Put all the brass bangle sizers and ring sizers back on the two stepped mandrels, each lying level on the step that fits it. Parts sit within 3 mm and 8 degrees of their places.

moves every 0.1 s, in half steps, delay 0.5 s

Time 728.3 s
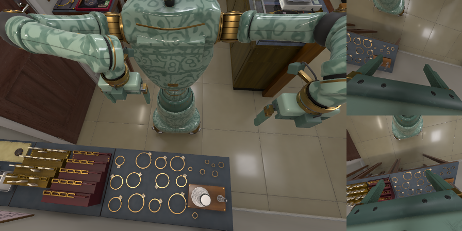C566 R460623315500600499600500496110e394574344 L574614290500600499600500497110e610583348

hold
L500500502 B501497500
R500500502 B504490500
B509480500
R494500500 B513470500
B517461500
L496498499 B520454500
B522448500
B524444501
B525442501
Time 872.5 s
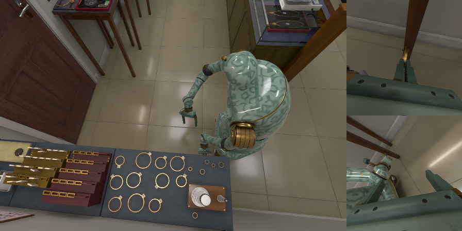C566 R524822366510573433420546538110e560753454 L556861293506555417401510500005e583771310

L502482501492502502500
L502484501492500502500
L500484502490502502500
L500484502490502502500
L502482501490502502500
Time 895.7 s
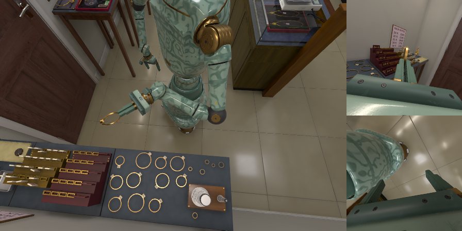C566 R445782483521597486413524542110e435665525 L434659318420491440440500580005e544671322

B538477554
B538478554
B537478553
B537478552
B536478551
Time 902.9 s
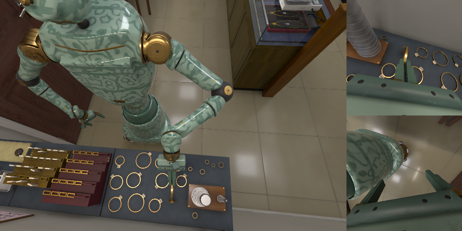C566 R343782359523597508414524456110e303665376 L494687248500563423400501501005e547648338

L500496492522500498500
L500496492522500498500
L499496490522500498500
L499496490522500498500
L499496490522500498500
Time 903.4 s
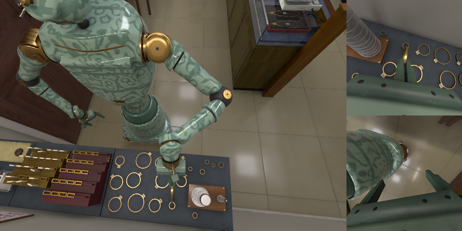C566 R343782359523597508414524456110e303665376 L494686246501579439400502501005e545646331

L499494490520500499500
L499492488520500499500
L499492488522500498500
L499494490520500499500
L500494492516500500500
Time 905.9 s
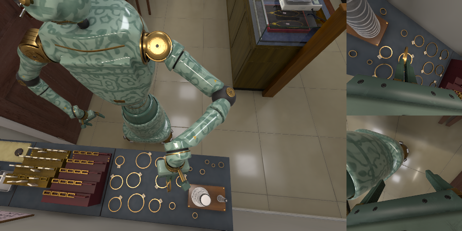C566 R343782359523597508414524456110e303665376 L491677253483591462404476484005e546640329

L498502523483482523500
L497502521483482523500
L497502521483482523500
L497502521483482523500
L497502521483484523500
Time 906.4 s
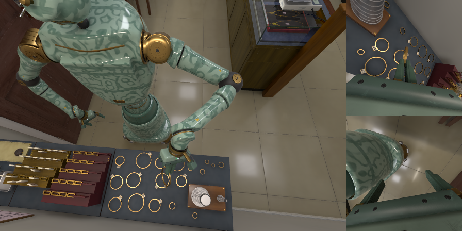C566 R343782359523597508414524456110e303665376 L490678259473578444416452474005e554637343

L499504521483484523500
L499504521483482523500
L501504520483482523500
L501502520483482523500
L501504520484480525500
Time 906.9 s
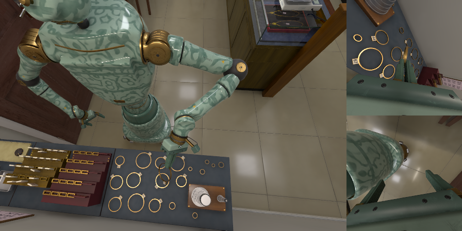C566 R343782359523597508414524456110e303665376 L489679265469561428433432471005e558632354

L501504520482480525500
L503506520481482523500
L505508519483482521500
L503508522483480523500
L503510522481480523500
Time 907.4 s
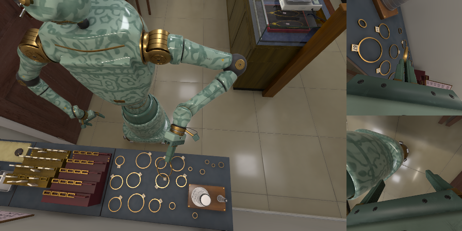C566 R343782359523597508414524456110e303665376 L489680271470542415454415474005e559634362

L506514523481482523500e432570581
L506518523483482523500
L506526525485484520500
L505536528487486516500
L503546526494492508500
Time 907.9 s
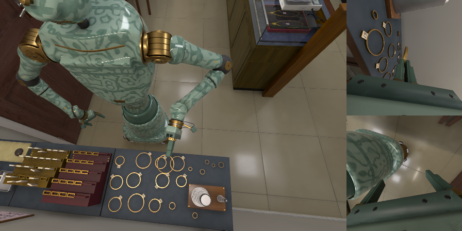C566 R343782359523597508414524456110e303665376 L490682276478524406476405482005e551653379

L501550520
L501538510
L499524504
hold
L500502500
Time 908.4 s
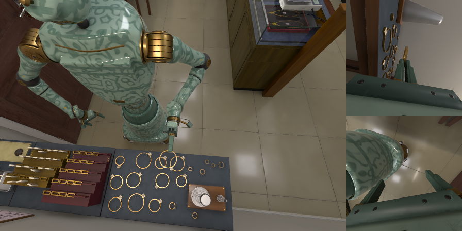C566 R343782359523597508414524456110e303665376 L491688283492504400499400496005e531669399

hold
hold
hold
L500500500
L500504500
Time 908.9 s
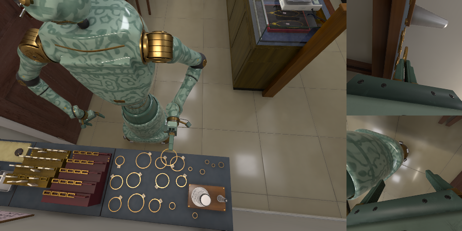C566 R343782359523597508414524456110e303665376 L491697286493504400501400496005e528670401

L500506500
L500508500
L500510500
L500510500
L500510502
L500508502
L500506500
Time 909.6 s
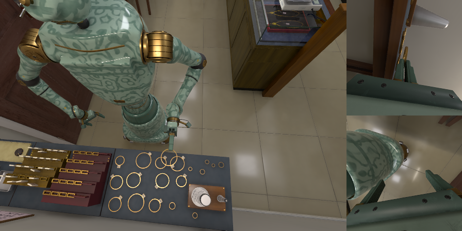C566 R343782359523597508414524456110e303665376 L491698286492504400500400496005e528670401

L500504500500500500529
hold
hold
hold
hold
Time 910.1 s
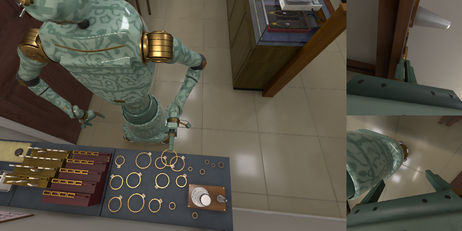C566 R343782359523597508414524456110e303665376 L491701286493503400500400497005e527671400

hold
L500496506
L502492514
L502482518
L500472516
L499472511499506490500
L497476503498512478500
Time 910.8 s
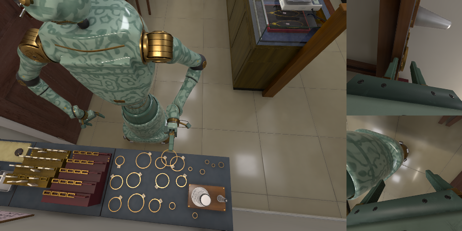C566 R343782359523597508414524456110e303665376 L491701286493503400500400497034e527671400

L495480497499514471500
L495484497500516469500
L495488497500516469500
L497490497498516469500
L497492497498516469500
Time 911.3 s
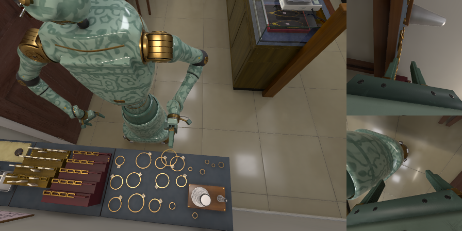C566 R343782359523597508414524456110e303665376 L491696290490504401495400496034e529667403

L495492497500516469500
L495492495501516471500
L497492495500518469500
L497494497500516469500
L497496497500516469500
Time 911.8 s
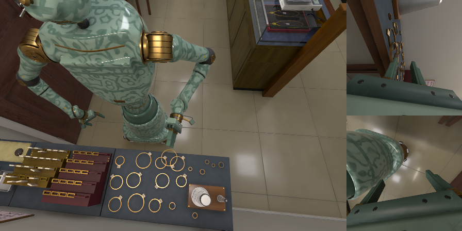C566 R343782359523597508414524456110e303665376 L490692289479508403469405499034e537661400

L497496495500516469500
L499496494500516469500
L497496495500516469500
L497496495500516469540
L499498494500516469540
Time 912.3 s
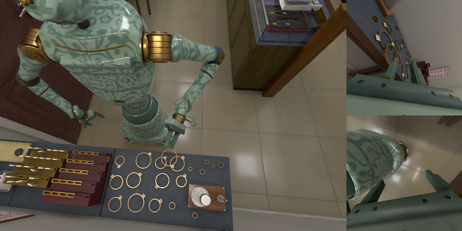C566 R343782359523597508414524456110e303665376 L489691288467518407441419505034e546654393

L499498494501516471540
L498496492501516471512
L498496492500516469500
L500498492500516469500
L502498491500518469500
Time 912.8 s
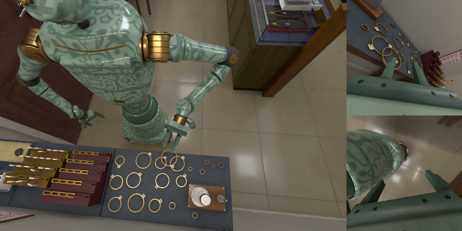C566 R343782359523597508414524456110e303665376 L488690286460529413422440515058e556641379

L499498490500518469500
L499498490498516469500
L501498489498516469500
L501500487500516469500
L500504484500516469500
